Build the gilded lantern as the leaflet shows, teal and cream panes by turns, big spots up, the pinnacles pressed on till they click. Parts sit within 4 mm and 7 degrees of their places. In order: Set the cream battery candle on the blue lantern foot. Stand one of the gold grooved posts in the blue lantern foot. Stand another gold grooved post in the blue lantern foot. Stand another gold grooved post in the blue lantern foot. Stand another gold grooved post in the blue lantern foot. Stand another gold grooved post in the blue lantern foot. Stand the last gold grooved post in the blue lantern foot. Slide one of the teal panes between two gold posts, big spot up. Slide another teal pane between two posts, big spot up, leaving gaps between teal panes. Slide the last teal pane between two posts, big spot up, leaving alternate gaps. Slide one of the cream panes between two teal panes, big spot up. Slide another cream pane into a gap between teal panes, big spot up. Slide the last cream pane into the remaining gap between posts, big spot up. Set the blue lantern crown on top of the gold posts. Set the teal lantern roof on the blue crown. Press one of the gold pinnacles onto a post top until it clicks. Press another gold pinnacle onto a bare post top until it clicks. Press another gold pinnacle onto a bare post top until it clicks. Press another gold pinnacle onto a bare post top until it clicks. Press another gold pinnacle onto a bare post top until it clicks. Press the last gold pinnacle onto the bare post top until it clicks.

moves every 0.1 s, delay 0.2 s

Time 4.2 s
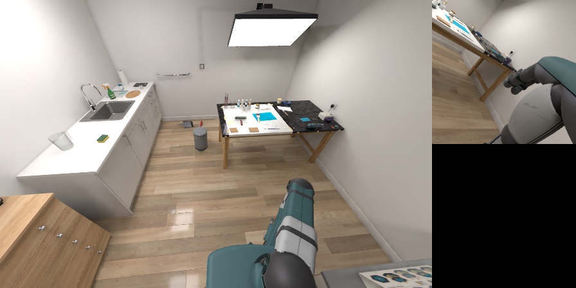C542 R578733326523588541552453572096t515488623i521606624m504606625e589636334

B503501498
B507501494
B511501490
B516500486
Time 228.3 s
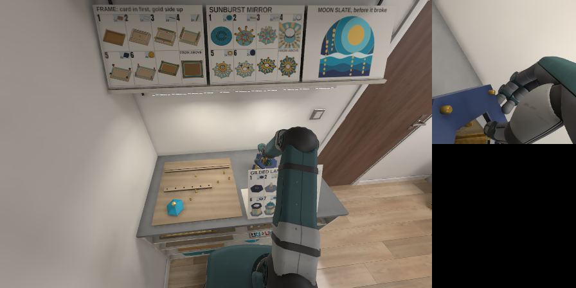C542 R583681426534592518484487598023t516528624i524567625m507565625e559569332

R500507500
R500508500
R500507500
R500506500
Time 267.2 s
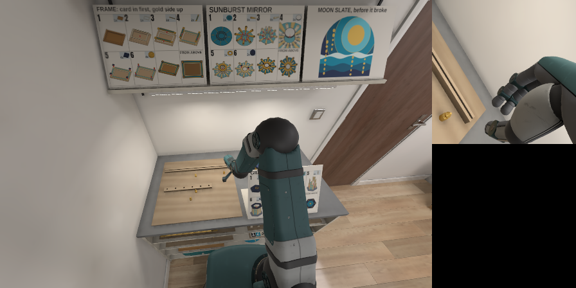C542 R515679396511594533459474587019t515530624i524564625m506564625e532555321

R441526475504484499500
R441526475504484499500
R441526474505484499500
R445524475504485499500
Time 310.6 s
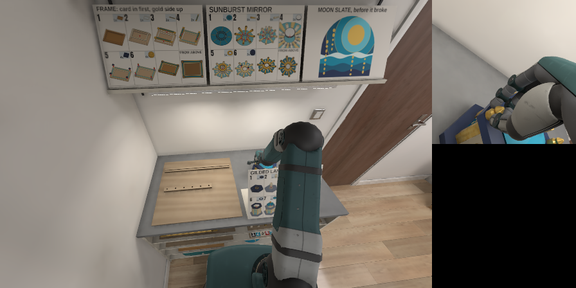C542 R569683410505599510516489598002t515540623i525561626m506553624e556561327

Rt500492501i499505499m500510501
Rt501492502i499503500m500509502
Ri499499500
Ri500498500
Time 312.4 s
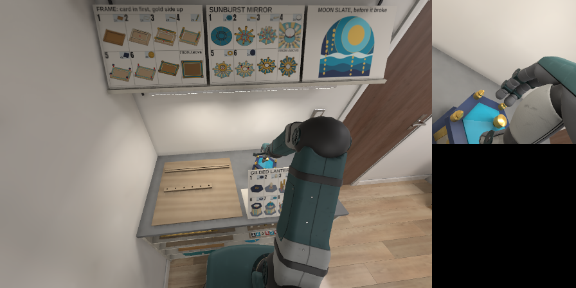C542 R577655401504599511525488596050t515515624i524579625m507579625e555546309

R518471484499505501500
R512483490499504501500
R506492496
hold
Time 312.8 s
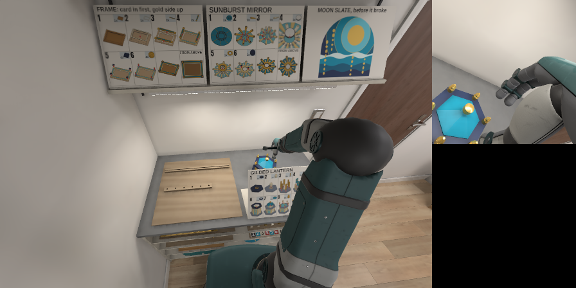C542 R583645396503599510532489594050t515514625i524579625m507580625e554540297

hold
hold
hold
hold
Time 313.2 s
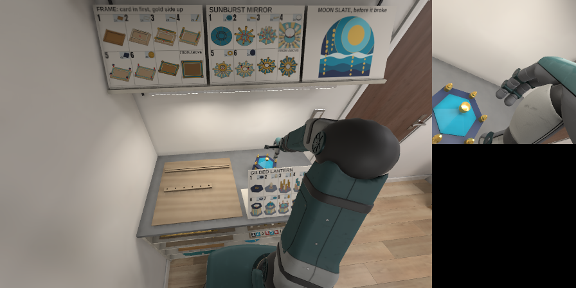C542 R584644395503599510532489594050t515514625i524579625m507580625e554539296

hold
hold
hold
hold
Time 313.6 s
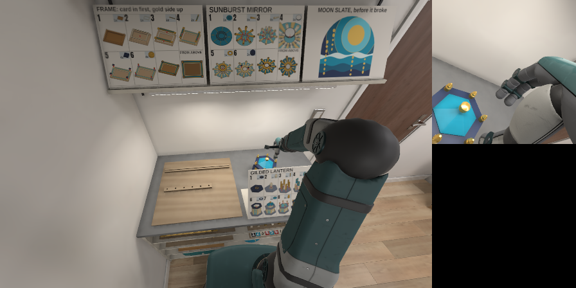C542 R584644395503599510532489594050t515514625i524579625m507580625e554539297

hold
hold
hold
hold
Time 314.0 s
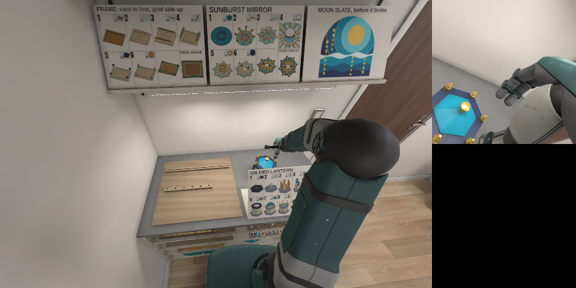C542 R584644395503599510532489594050t515514625i524579625m507580625e554539297

done
